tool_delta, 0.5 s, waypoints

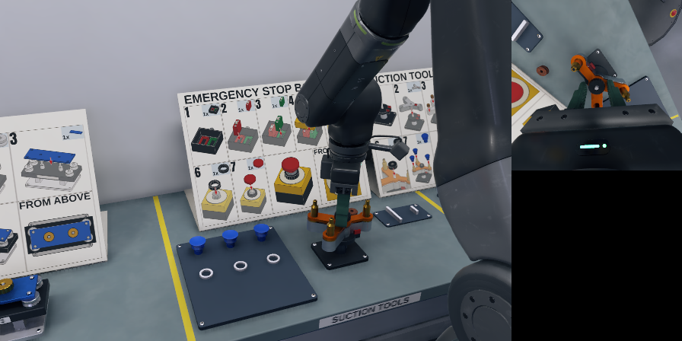R 160 453 699, 0 100 0, -25 0 -97, 38. Base. Camera 548, 0 46 89, 100 1 0

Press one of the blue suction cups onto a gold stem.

R495500463500500492512
